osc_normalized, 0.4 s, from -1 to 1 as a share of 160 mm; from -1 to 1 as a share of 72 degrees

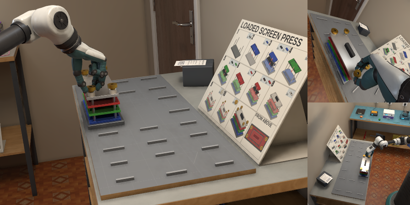R 467 -437 993, -1 0 -100, 100 4 -1, 20, tips 14 30 123, 24 65 125, 7 65 125, -10 42 57, -22 41 52. Base. Camera -192 -1424 1327, 64 70 -32, 73 -68 -7

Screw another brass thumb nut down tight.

[-0.001, 0.000, 0.000, -0.002, -0.004, -0.573, 0.89, 0.000, 0.000, 0.000, 0.000, 0.000, 0.000, 0.000, 0.000, 0.000, 0.000, 0.000, 0.000, 0.000, 0.000, 0.000, 0.000, 0.000, 0.000]
